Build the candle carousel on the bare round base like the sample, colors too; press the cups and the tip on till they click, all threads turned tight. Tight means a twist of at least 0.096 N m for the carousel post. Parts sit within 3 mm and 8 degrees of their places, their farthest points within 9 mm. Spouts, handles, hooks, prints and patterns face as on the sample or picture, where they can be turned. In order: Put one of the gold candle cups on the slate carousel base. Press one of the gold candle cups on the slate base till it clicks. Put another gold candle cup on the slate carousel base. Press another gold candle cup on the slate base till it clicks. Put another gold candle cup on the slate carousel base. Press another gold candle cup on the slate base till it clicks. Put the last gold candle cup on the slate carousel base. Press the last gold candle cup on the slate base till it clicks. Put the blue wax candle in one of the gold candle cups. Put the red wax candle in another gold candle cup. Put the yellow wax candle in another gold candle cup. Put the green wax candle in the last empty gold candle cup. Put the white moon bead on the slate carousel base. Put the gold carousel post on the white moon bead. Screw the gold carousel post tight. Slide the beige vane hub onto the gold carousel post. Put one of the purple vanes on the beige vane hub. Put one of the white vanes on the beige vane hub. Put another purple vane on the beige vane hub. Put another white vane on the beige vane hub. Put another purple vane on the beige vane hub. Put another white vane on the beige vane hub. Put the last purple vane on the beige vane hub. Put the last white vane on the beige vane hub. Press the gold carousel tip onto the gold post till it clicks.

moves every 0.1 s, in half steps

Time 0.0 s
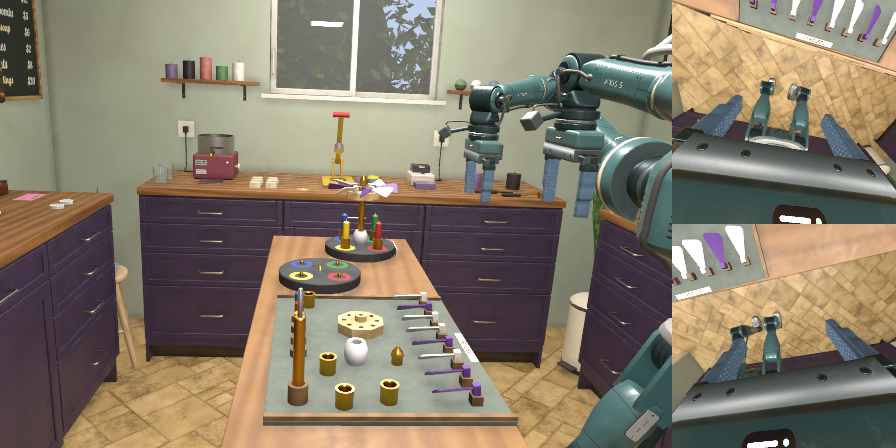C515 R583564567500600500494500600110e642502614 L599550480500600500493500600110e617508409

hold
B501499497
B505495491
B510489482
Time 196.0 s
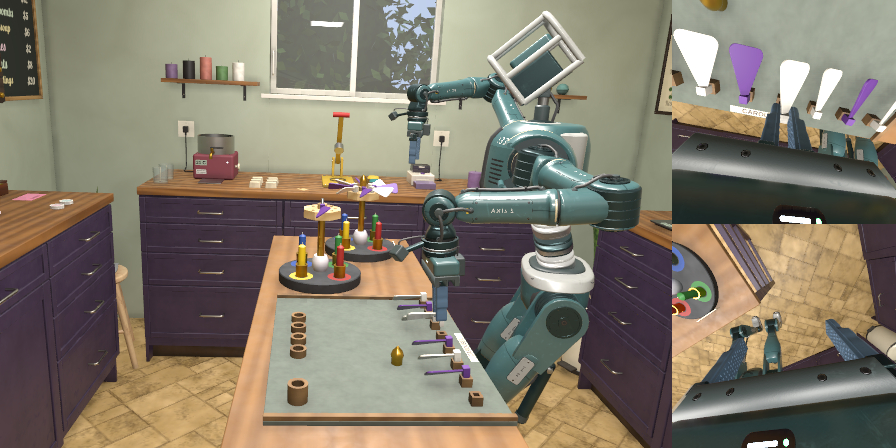C515 R568564716500600500525500597110e637502743 L556611504508600502493499600012e625550492

L470436535501490502500
L454440555501486502500
L443444567500482500500
L438446574501478502500
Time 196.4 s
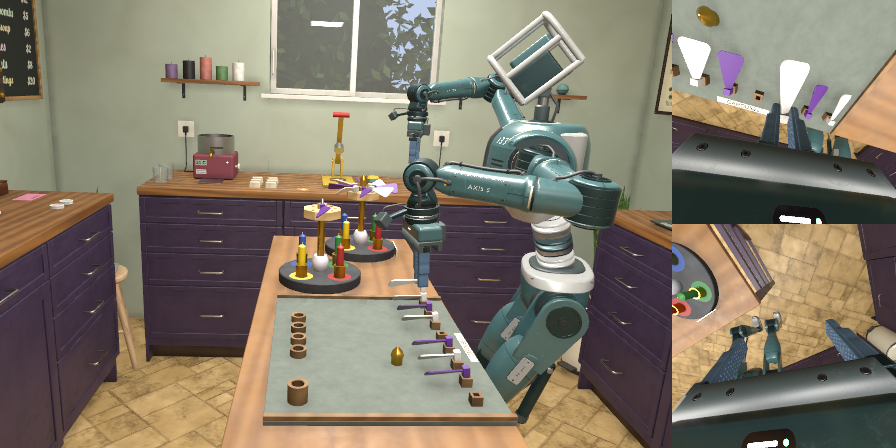C515 R568564716500600500525500597110e637502743 L545597516507600503482499598012e615549492

L433446578501478502500
L431446579500478504500
L433448578500478504500
L434448579502476503500
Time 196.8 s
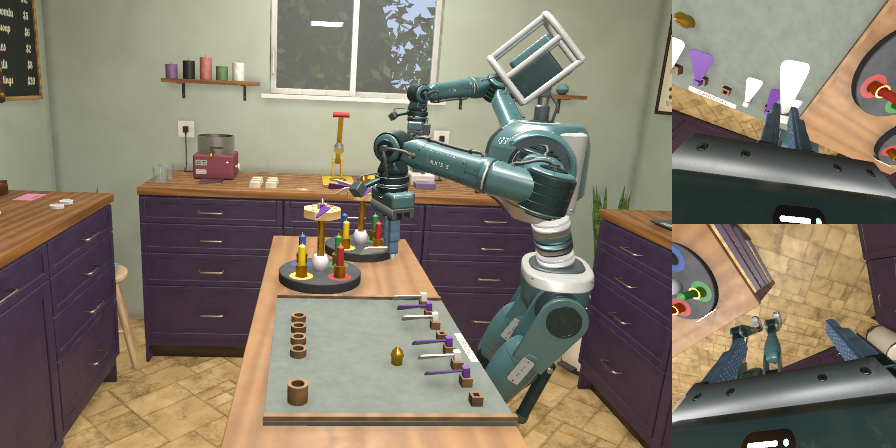C515 R568564716500600500525500597110e637502743 L531585532504600504466498594012e596546494

L434448579501476502500
L434448579499478503500
L433448578499478503500e417470548
L433448578500478504500e419464556
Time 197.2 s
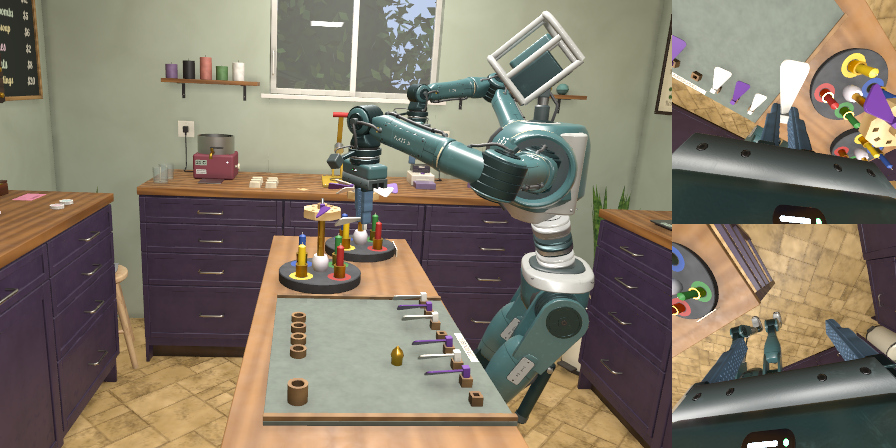C515 R568564716500600500525500597110e637502743 L517574549502600505450497587012e576541503

L433450578500478504500
L434454579499478503500
L432458580499476503500
L431462581499476506500
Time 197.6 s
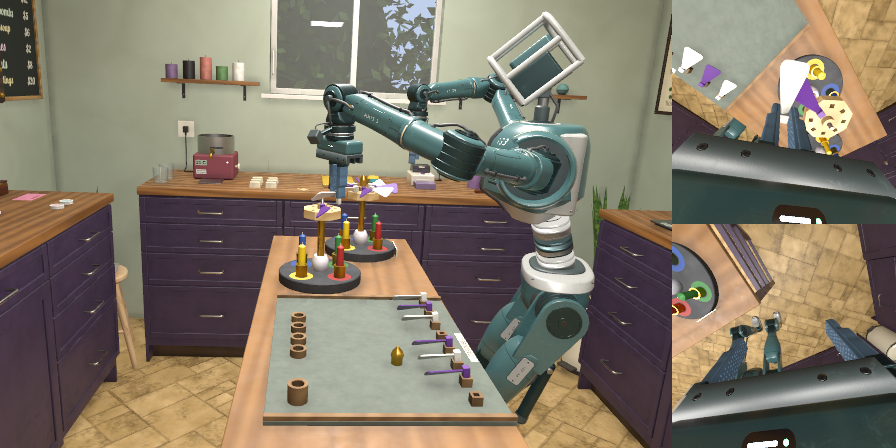C515 R568564716500600500525500597110e638502743 L503564566500600504436496577012e560534518

L431472579499478506500
L437484573500480504500
L451502554499484503500
L469518536499490503500
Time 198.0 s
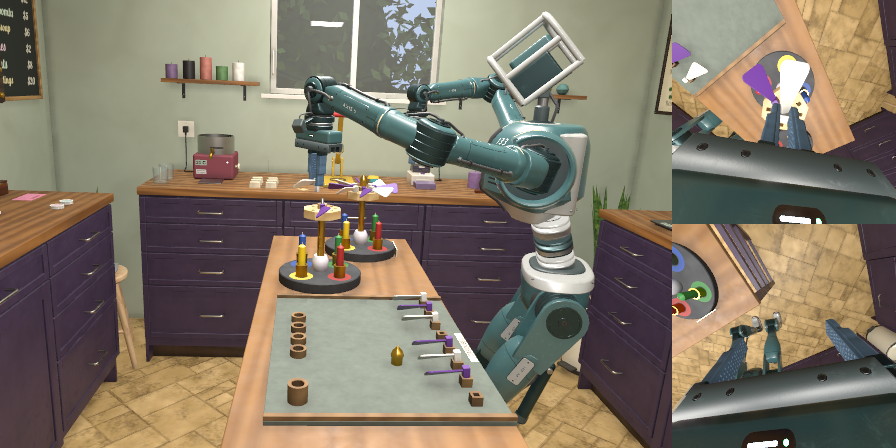C515 R568564716500600500525500597110e638502743 L491562579497600504427496568012e550530534

L485530517e493504511
L496532505501498502500
L499522498
hold
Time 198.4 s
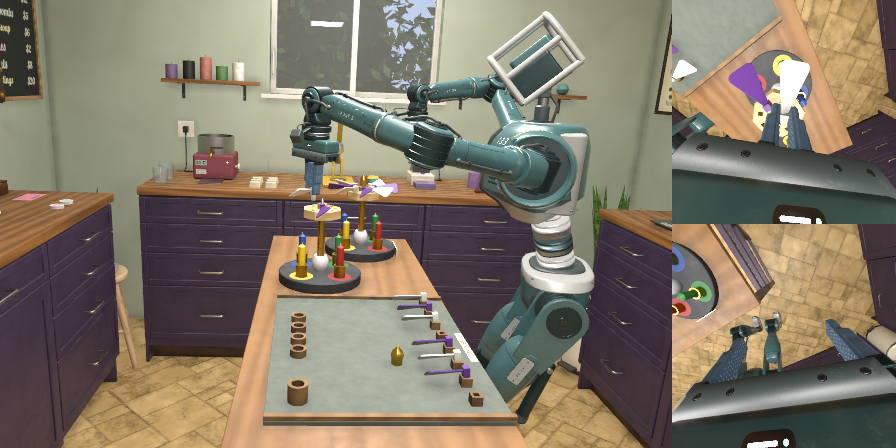C515 R568564716500600500525500597110e638502743 L489567580496600504426495567012e549532535

L500500500
hold
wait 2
L500512500495500496500
L499524503491500494500
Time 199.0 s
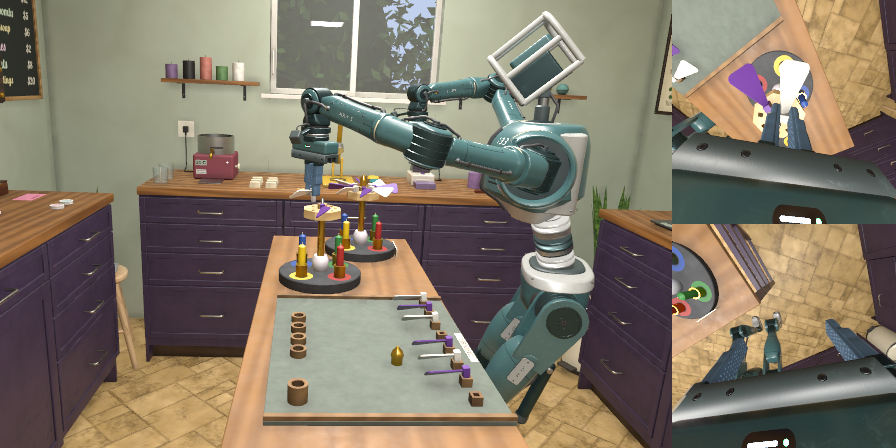C515 R568564716500600500525500597110e638502743 L489568581498600502426497567012e549532536

L500534504
L501536502
L501534497
L502530499
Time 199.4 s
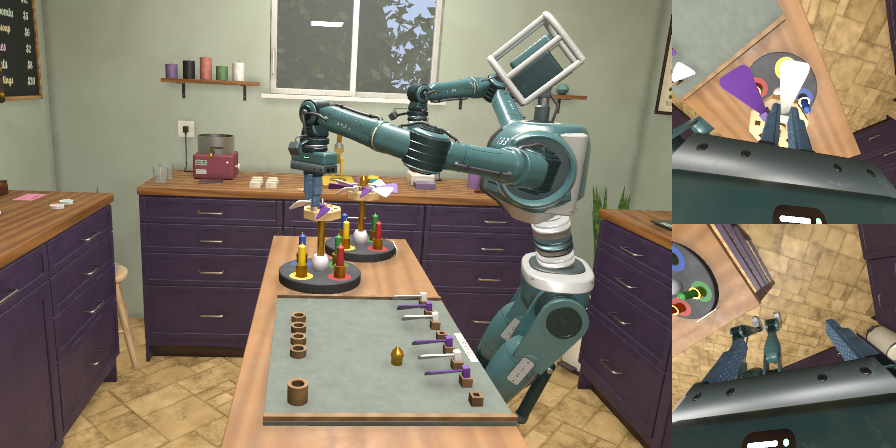C515 R568563716500600500525500597110e637502743 L489574581499600500426499567012e548535536

L503532501
L503534501
L503528501500502496500
hold
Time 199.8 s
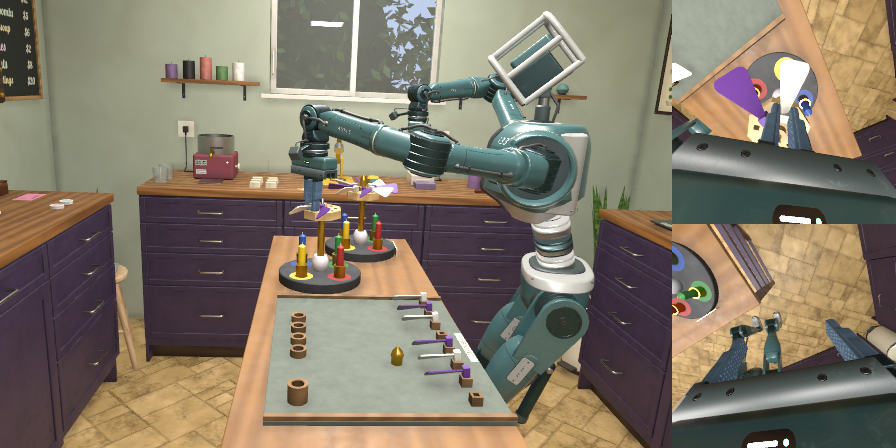C515 R568563716500600500525500597110e637502743 L489577581498600500426499567012e548536535

L503516501
L503510501
L503504501
L503498501
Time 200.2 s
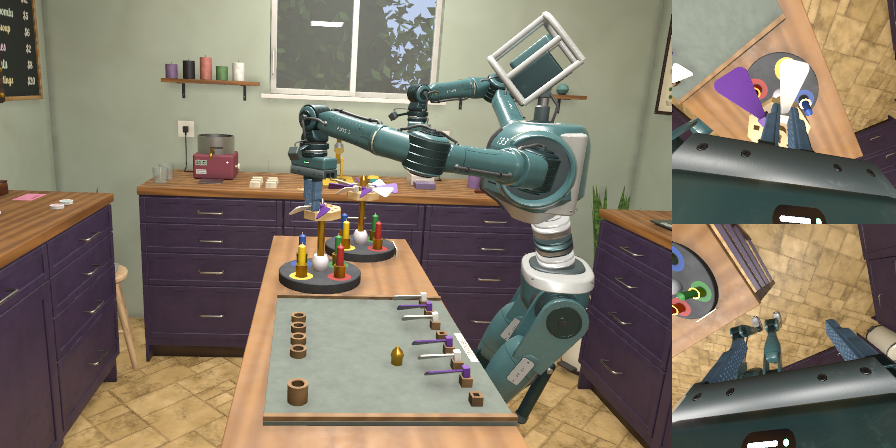C515 R568564716500600500525500597110e638502743 L489577581499600500426499567012e548536535

hold
hold
L501498502500500500500
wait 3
L501498502502502499500
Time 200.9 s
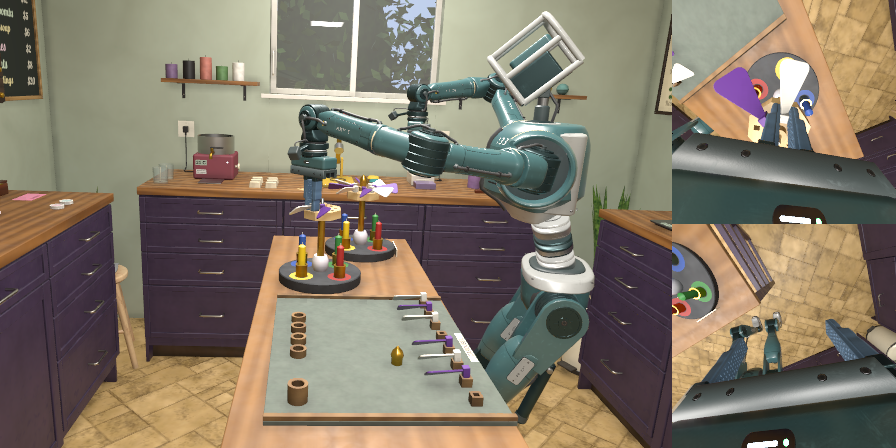C515 R568564716500600500525500597110e638502743 L489577581499600499426500567012e548536536

hold
L501498502500502500510
L501498502500500500503
L501496502
